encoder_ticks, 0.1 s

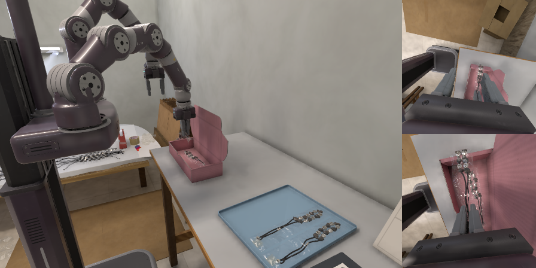R joints -38 52 19 69 1 38 127, 447 115 143, 1 2 -100, 100 0 1, 9. L joints 22 0 33 103 0 44 -112, 367 314 313, -1 0 -100, 100 0 -1, 58. Torso joints 771. Base. Camera 123 -860 503, 36 87 -34, 92 -39 -3
1617,2634,2268,2837,2058,2485,3493,9,2298,2053,2421,3215,2047,2554,774,58,771,0,0,2048

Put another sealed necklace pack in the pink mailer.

1645,2658,2294,2845,2052,2441,3469,5,2298,2053,2421,3215,2047,2554,774,58,771,0,0,2048
